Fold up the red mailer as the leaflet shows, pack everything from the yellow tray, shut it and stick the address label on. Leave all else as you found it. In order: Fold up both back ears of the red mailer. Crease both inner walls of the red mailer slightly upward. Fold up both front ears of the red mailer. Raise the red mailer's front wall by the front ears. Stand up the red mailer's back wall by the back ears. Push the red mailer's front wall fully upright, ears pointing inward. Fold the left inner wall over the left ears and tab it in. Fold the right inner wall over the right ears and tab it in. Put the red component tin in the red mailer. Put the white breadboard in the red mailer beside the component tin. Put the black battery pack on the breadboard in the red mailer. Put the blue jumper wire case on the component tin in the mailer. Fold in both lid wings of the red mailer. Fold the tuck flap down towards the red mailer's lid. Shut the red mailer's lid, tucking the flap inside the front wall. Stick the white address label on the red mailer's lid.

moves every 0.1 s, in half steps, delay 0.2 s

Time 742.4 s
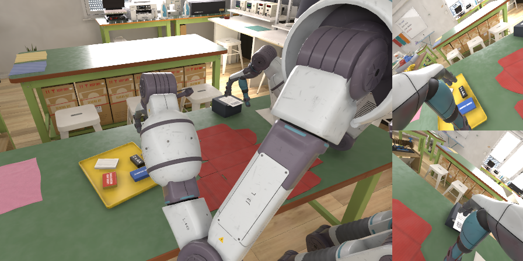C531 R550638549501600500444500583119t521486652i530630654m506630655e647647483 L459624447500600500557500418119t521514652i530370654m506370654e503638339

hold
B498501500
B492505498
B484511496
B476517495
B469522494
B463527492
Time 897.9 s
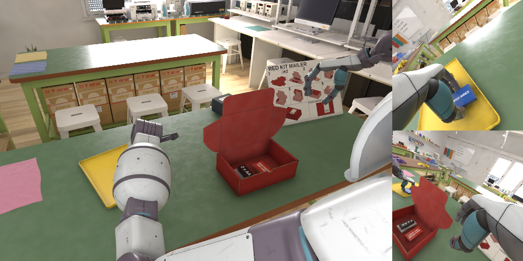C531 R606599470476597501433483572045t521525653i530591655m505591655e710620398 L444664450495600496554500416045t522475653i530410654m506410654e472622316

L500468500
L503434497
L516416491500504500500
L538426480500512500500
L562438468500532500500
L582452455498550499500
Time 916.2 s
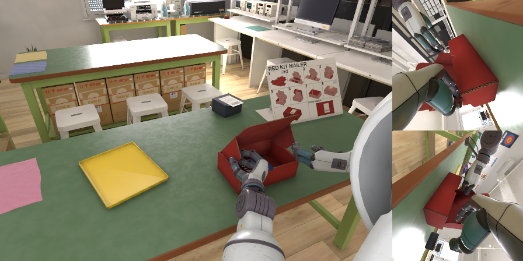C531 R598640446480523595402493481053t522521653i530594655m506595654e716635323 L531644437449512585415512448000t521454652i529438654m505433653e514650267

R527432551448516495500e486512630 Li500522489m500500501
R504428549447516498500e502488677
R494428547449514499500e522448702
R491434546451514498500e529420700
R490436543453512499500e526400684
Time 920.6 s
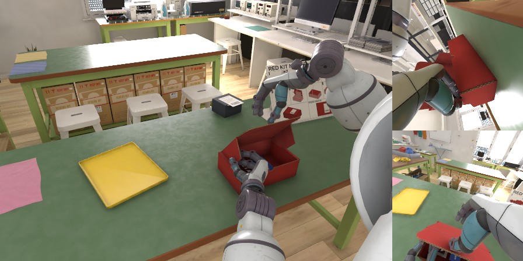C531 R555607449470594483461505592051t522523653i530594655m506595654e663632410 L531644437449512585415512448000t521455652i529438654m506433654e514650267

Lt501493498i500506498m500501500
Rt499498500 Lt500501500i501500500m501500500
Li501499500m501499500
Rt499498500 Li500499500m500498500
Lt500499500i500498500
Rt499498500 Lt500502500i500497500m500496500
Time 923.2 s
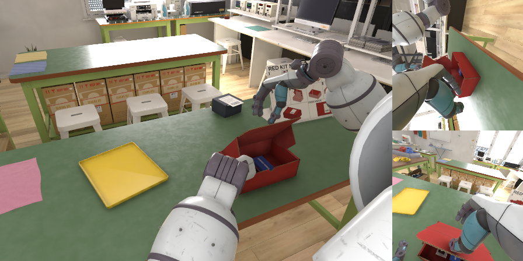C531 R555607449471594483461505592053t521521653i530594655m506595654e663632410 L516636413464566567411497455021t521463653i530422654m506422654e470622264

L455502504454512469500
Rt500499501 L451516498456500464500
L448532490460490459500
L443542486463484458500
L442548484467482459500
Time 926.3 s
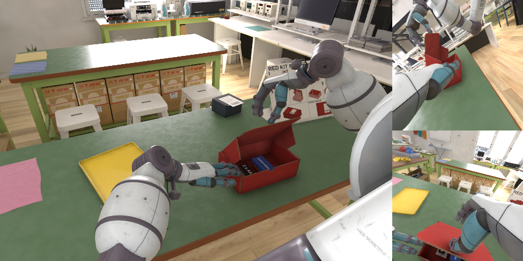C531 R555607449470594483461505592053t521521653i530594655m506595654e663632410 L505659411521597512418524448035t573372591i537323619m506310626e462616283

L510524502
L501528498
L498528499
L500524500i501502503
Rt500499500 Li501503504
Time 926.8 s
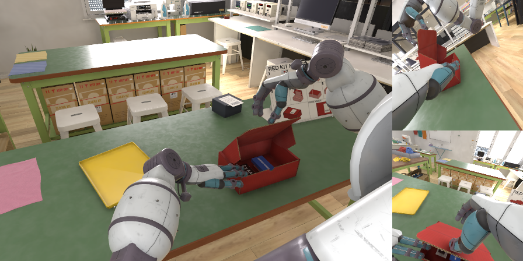C531 R555607449470594483461505592053t521521653i530594655m506595654e663632410 L511663413521597513418525448036t573372591i537321617m506310625e465619285

L501512498498502506500
Li501505507m499503504
Li501506508m500504505
R501502498502500501500 L501510498495500507500
R506514485509500504500 Lm500505507
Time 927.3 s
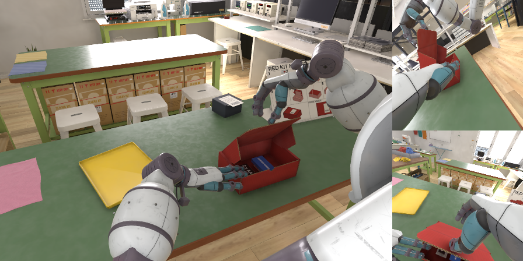C531 R555607449470594483461505592053t521521653i530594655m506595654e663632410 L511665413523596515419527449039t573372591i537318614m506307622e466620285

R515526467520502508500 Li501506508m500506507
R519534456524502509500 Li501507508m499506507
R519536458523502511500 Li501507508m499507508
R514544469516500508500
R508554480t499497501 Li501508509m499506506
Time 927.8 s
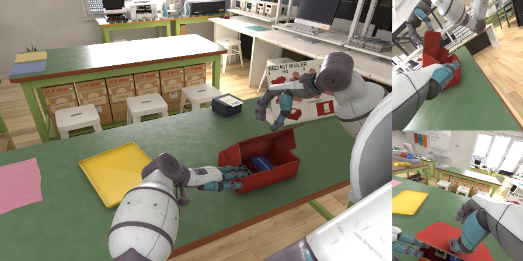C531 R558611444466594494462492592052t522522653i530594655m506595654e671637401 L511665413524596515419528449038t573372591i538319616m507309624e466620284

R502560494t499495501 Li501509509
R496560505t498494501 Li502510510
R492558514t498493501 Li502510510
R491552522t498495500e512502485 Lm499505506
R493534519 Li502510510m498505506
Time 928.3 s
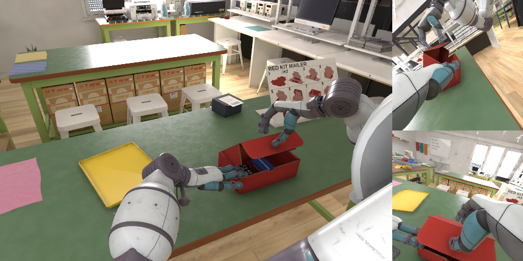C531 R559623440463593500462485591051t523523653i530594655m506595654e681641389 L511665413524596515419528449036t573372591i537321617m507311626e466620284

R496520509t498500500 Lm498504505
Rt499503500i500499500m500499500 Li502510511
Rt499508499i500496500m500498500 Li502510511
hold
R497512503502502501500 Lm499504504
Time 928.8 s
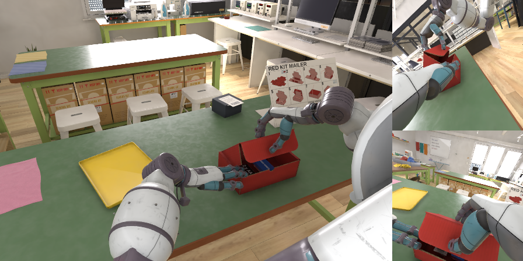C531 R558629443462593501462484591057t522518654i530594655m506597654e683641387 L511664413524596515419528449036t573372591i537322617m506311626e466620284

R499516504507502503500 Li502511512
R499516502509500504500
R500514500510500502500 Li502512513
R499510502506500502500t499504500 Lm498503504
R499510504502500501500
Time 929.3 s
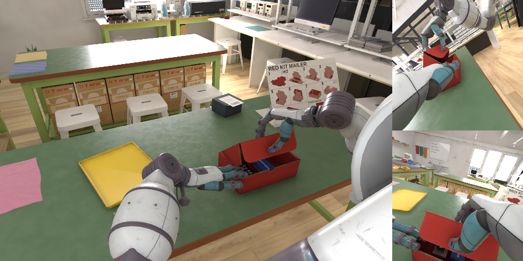C531 R558630443460592505463479591052t522522653i530591655m506598654e685642384 L511665413524596515419528449035t573372591i538321618m506311626e466620284

Li502513513m498503503
Lm498503503
hold
R495502507493500497500 L495516496i502513513
R491492512483500493500 L496512494m498502502
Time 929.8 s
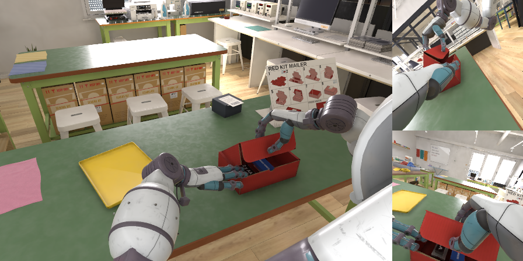C531 R558630443459591508463476590050t523524653i530592655m506597654e686642383 L511664413524596515419529449035t573372591i538322618m506312627e466620284

R487486516478500491500t499504499i500496499m500495499 L494502493
R488484521478500491500 L496486494
R492488516483500493500 L493484495m500501501
R496494509t500508499i500499500m500498500 L493490495m501498498
L486492492i500508507
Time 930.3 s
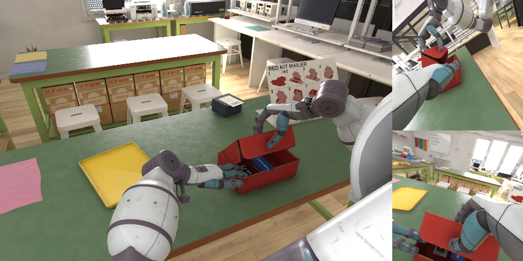C531 R556627446465593495462491592050t522521653i530589654m506595654e678641391 L511662413523596514419527448031t573372591i539327625m505313629e465619284

R499502502499500497500 L475490488i499507506m501498498
R499502502 L461488485i498506505m501499499
R499502502500500500500 L452486481i498502502
R501508496506500502500 L448484480i499491492
R504516489511500504500 L450482480i500489490
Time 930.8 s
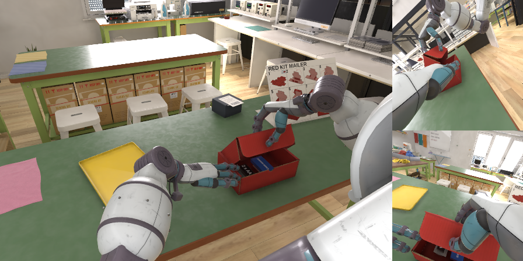C531 R556626446466594493462493592049t522523653i530589654m506596654e676640394 L504658410521597513418525448028t573372591i538336632m506311626e462616282

R509526482519500507500t500505500m500497500 L453478482i500490490
R511532477526500510500 L461476485i500495494
R512536475530500512500 L466476489
R509538476528502511500 L474478490
R507530483520502508500 L481484493
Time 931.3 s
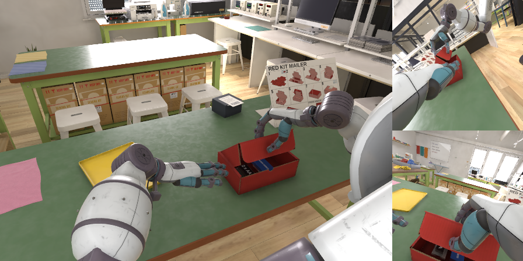C531 R557630443460591507463477590049t522523653i530589654m507596655e684642385 L492652405520597513418524448035t573372591i538324620m506311626e458610277

R504520491512500507500 L490492498
Re517496485 L496498500
R500506500
Rt500506499i500498500m499495499
hold
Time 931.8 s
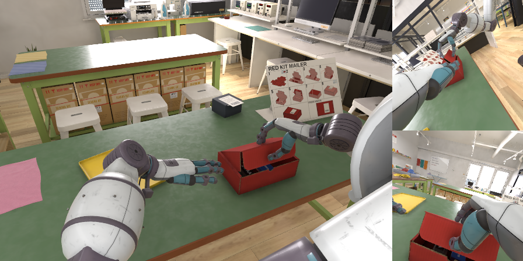C531 R559634440455587519465463586049t522523653i530590654m506596655e692644372 L489649403520597513418524448035t573372591i538323619m506311626e456608276

hold
R501514496507500503500
R502528490519500507500
R501536486522500509500
R501536486522500509500
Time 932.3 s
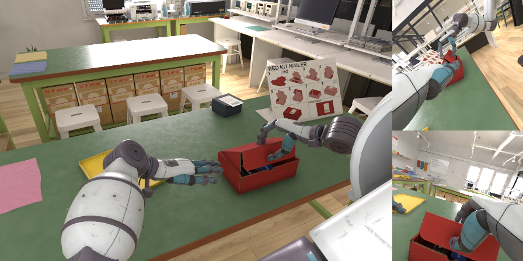C531 R559636440453585523465459584048t522524653i530589654m506595654e693644370 L489649403520597513418524448035t573372591i538323619m506311626e456607275

R500528489515500506500
hold
hold
hold
R500504496488504491500t501505500
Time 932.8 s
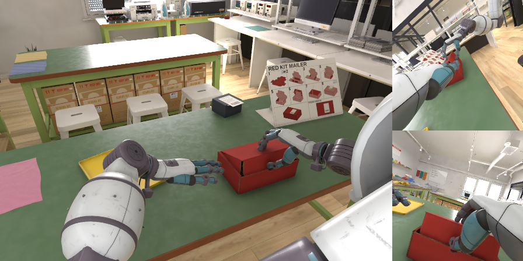C531 R559641438449579534468446577047t522524653i530589654m505595655e696646355 L489649403520597513418524448035t573372591i538323619m506311626e456607275

R502504490478506480500t500502500i500499500m500498500e475504546
R500502489472506474500t500499500i500501500m500499500e463504563
R499502491472506474500t500496500m500501500e454504563
R498498493472504474500i500502500
R498500495470502473500t500498500
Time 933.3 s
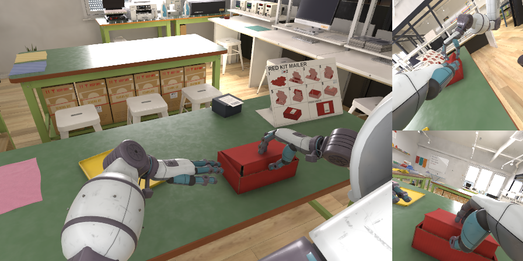C531 R560642436462589524465462586047t522525653i530589654m506597655e692647363 L489649403520597513418524448035t573372591i538323619m506311626e456608275

R496498499470502473500i500501500
R496500500470502473500
R493506502472502472500m500497499
R493510502475500471500
R494518500476498469500m500497499
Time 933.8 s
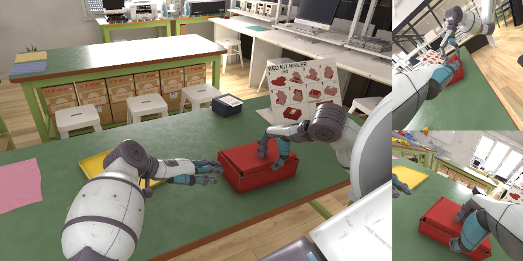C531 R560642434484599500462494592051t522523653i530590654m506599655e676647378 L489650403520597513418524448035t573372591i538323619m506311626e456607275

R494522500478498470500
R496516500486500482500m499498500
R500506500494500493500m499499501
R501504498m500500501
Rm500501501
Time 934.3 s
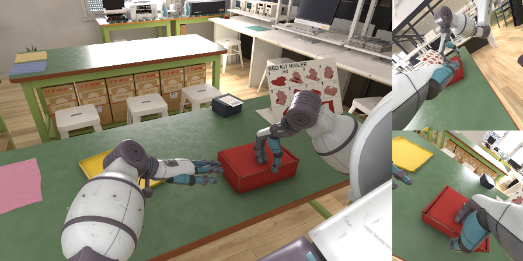C531 R560646433506599484463517591049t522523653i530590654m505595654e660645389 L489650403520597513418524448035t573372591i538323619m506311626e456607275

R502502501
R504484501m500502501
R509462504500500500500
R522448509507500503500t500499500i500502500
R540446513517500507500t499499500i500503500m501499499
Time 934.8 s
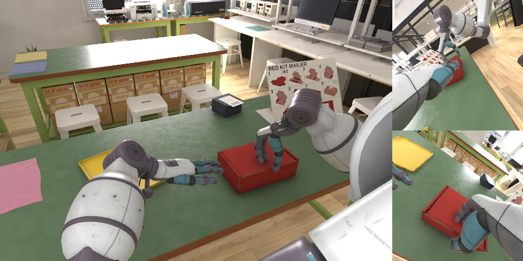C531 R560643433507598484462518591050t522523653i530591654m505596655e660645390 L489650403520597513418524448035t573372591i538323619m506311626e456608275

R557448518524500509500m501498499e571484506
R571450521528502511500e591482499
R576450525530502512500e601480488
R570454523528500511500
R544470515517500507500
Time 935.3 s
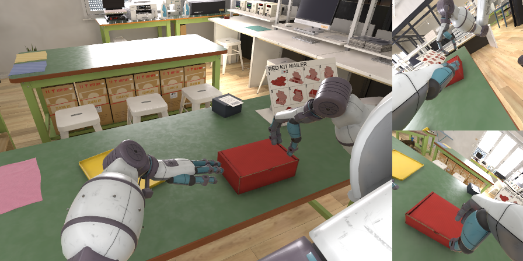C531 R573629439499600502462498593052t522522653i530594654m506595654e672642392 L489650403520597513418524448035t573372591i538323619m506311626e456608275

R515492506506500502500
hold
hold
R500500500
hold
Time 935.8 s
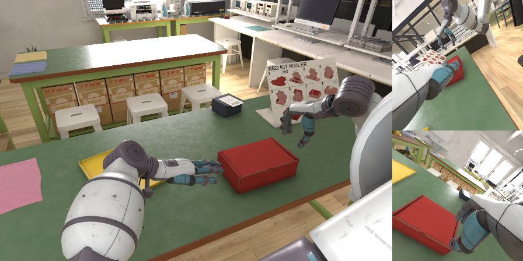C531 R580624442495599512462487592052t521522653i530594654m506595654e685639390 L489650403520597513418524448035t573372591i538323619m506311626e456607275

R503500499
hold
hold
hold
Rt500499501i500502501m500498500
Rt500491501i498511502m500488496
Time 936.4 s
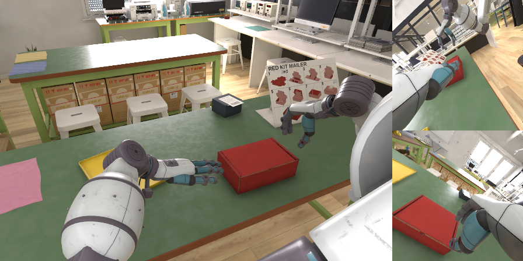C531 R581624442495599512462487592052t521522653i530594654m506595654e685639390 L489650403520597513418524448035t573372591i538323619m506311626e456607275

Rt500479502i496519502m501467474
Rt500474500i493528498m502466455
Rt501475497i494524496m502477451
Rt500484497m501492471
Rm501499486
Rm500499493
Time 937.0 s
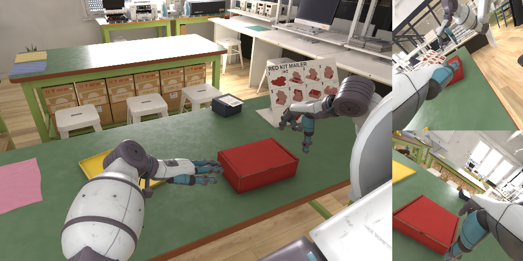C531 R581624442495599512462487592075t521495654i523624654m508557609e685639390 L489650403520597513418524448035t573372591i538323619m506311626e456607275

hold
Rm500499498
hold
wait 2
R500498506t500504501i500498501 L501498503
R494496536504498501500t500509502i499489502 L504496512501500503500
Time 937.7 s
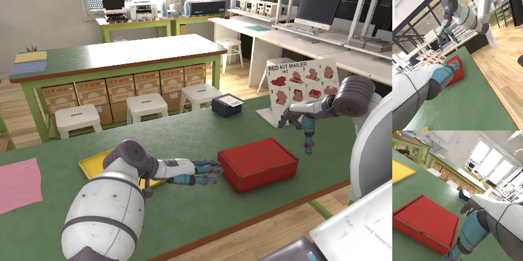C531 R581624442495599512462487592085t521486652i522629653m508554593e685639390 L489650403520597513418524448035t573372591i538323619m506311626e456607275

R487496570509496506500t500511501i499486502 L508494524503502503500
R483498588509496506500t500511501i500486501 L509494532502504505500
R483498592509496506500t500511500i500489500 L509494532504504506500
R483494592510494506500t500511500i500490500 L510494530504502506500e498500527
R482494590512494507500t500510500i500490500e502482529 L509494527504502506500
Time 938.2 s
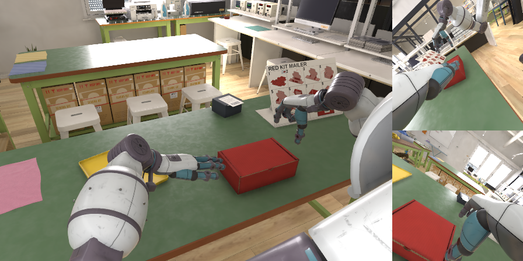C531 R578623456492598517460482590064t522500654i521613655m508554593e685637393 L490648409518597514416522450035t573372591i538323619m506311626e456609280

R483494588512496507500t500510500i500490500 L508490529504502506500
R482496590510496506500t500510500i500489500 L510492530504504506500
R482496590510496506500t500509500i501489500 L510494530504504506500
R481496591512494507500t500509500i501489500 L510494530502504505500
R482496590512494507500t500509500i501489500 L510492530502502505500
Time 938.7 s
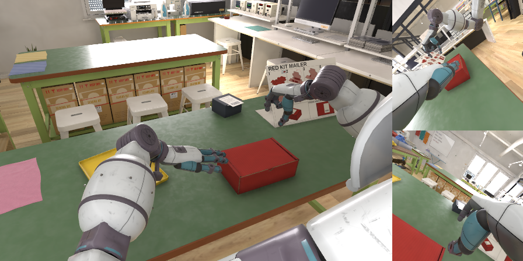C531 R573622480487596524458472586039t522516654i521596655m508554593e682633401 L493646416513598517414519453035t573372591i538323619m506311626e457609287

R484494590510496506500t500510500i501494500 L510492530504502506500
R484496590510496506500t500510500i501494500 L508492529504502506500
R482496590512496507500t500500499i500498500 L508494529504504506500
R482496590512496507500t500503499i500492499m500500499 L510494530504504506500
R482496590510494506500t500501500i500498500m500500501e481478531 L510494530504502506500
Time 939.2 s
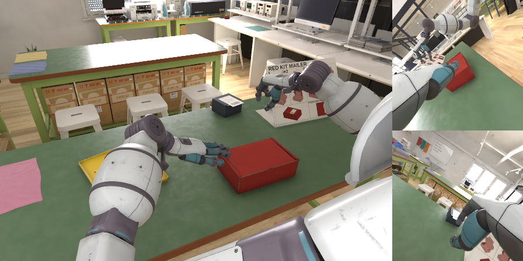C531 R568621504481593532455463581019t522530654i523583655m509554593e677629409 L495645424508598519412516456035t573372591i538323619m506311626e458610295

R484494590510494506500t500504500m500500501e481476533 L510492530504502506500
R484494590512496507500t500504500i500502500e476478534 L510492530504504506500
R482498590512496507500i500497499m500500499 L510494530504504506500
R480498589510496506500t500508498i501492498m500500496 L508494529504502506500
R482494590510496506500t500502500i500501500m500500499 L508492529504502506500
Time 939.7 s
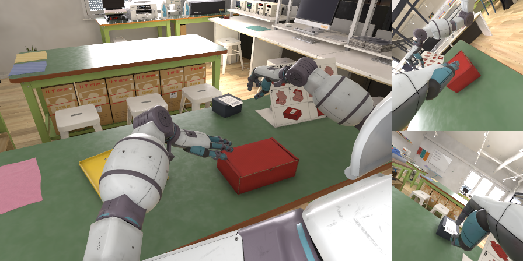C531 R563620528475589539454454576014t522533653i523581655m509554593e671623418 L497643432504597522410513459035t573372591i538323619m506311626e459611304

R482496590510494506500m500500501 L508494529502502505500
R482496585510494506500 L508492529503504503500
R485496576510496506500 L509494525503504503500
R491498550 L507496516503502503500
R495498524506500502500 L503496508
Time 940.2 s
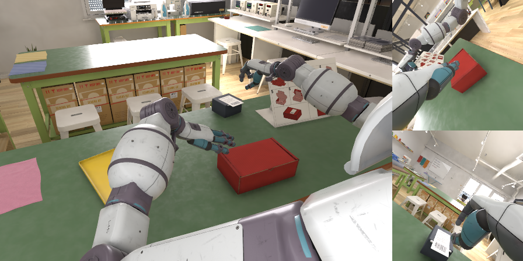C531 R557618552469584545453446569012t522535653i523580654m509554593e662615428 L499641440500597525408510462035t573372591i538323619m506311626e461611312

R497498507
L500500500
hold
hold
hold
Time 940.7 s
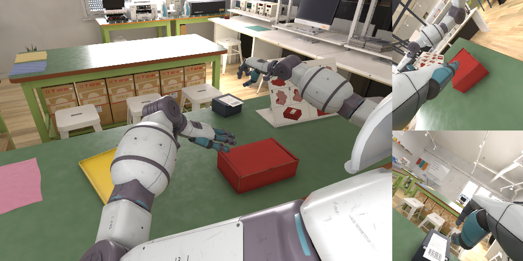C531 R557618557468582547453443568012t522535653i523581654m509554593e659613430 L500641442499597526408509462035t573372591i538323619m506311626e461611314

hold
R498500499
hold
R498500499
hold
hold
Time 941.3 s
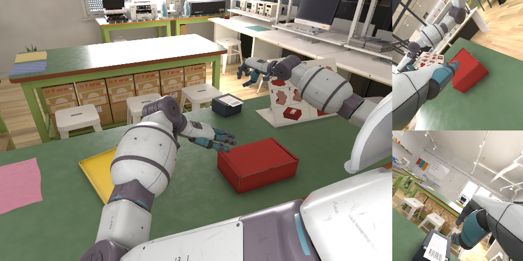C531 R556618557468582547453443568012t522535653i523581654m509554593e659613430 L500641442499597526408509462035t573372591i538323619m506311626e461611314

hold
R507538492512498509500
R515578482525498518500
R522606476530498522500
R521598480532500523500
R513596488532500521500
R501594496531500521500
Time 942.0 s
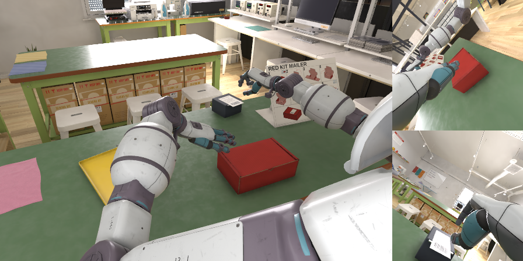C531 R558630554459571557459430558012t522535653i523581654m509554593e662623421 L500641442499597526408509462035t573372591i538323619m506311626e461611314

R491574512526500517500
R482558523517500511500
R473532535510500506500
R472514538
R480504524
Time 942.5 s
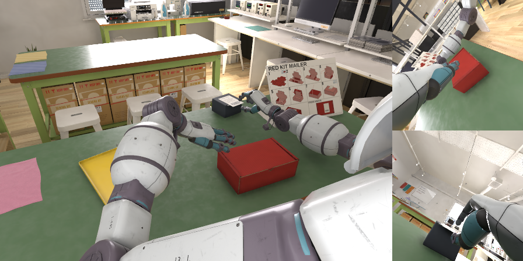C531 R558649556449549571471413540012t522535653i523581654m509554593e653630415 L500641442499597526408509462035t573372591i538323619m506311626e461611314

hold
hold
R502498501
Rt500501500
Rt500505500i500497500
